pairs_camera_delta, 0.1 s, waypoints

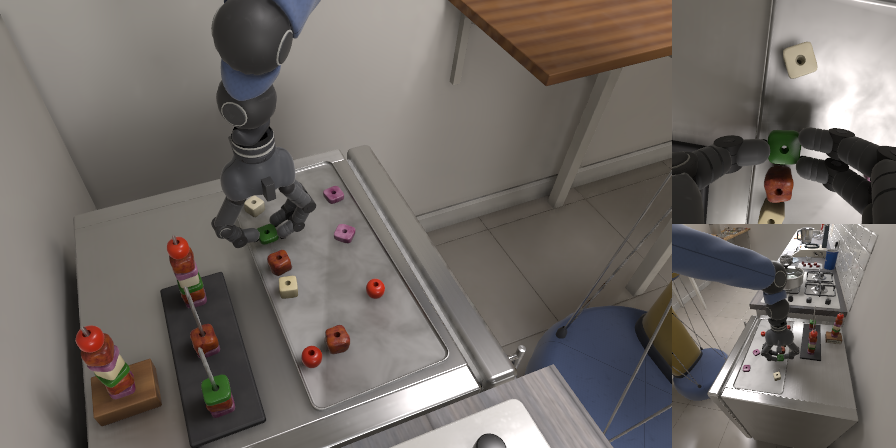R -114 16 885, 0 67 74, 88 -35 31, 25, tips 0 -25 158, 15 23 160, -15 23 160. Camera 1548, -1 -67 -74

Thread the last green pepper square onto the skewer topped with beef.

position x=-3 y=-9 z=-24 rotation rx=+0.1 ry=+0.1 rz=-0.1 grip=-14 thumb thumb_x=+0 thumb_y=+2 thumb_z=-1 index index_x=+0 index_y=-3 index_z=-1 middle middle_x=+0 middle_y=-3 middle_z=-1
